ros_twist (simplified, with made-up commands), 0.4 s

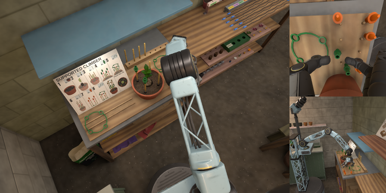R 817 -299 915, 1 1 -100, -100 -1 -1, 40, tips 0 -33 158, 30 122 160, 0 30 161, -30 124 157. Base. Camera 209 182 2051, 40 -16 -90, -44 -90 -3

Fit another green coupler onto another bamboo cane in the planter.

twist: {linear: {x: -0.001, y: 0.003, z: -0.072}, angular: {x: -0.02, y: 0.01, z: 0.00}}
gripper: {position: 0.040}
thumb: {thumb_x: 0.000, thumb_y: 0.000, thumb_z: 0.000}
index: {index_x: 0.000, index_y: 0.000, index_z: 0.000}
middle: {middle_x: 0.000, middle_y: 0.000, middle_z: 0.000}
ring: {ring_x: 0.000, ring_y: 0.000, ring_z: 0.000}
cmd_vel: {linear: {x: 0.000, y: 0.000}, angular: {z: 0.000}}
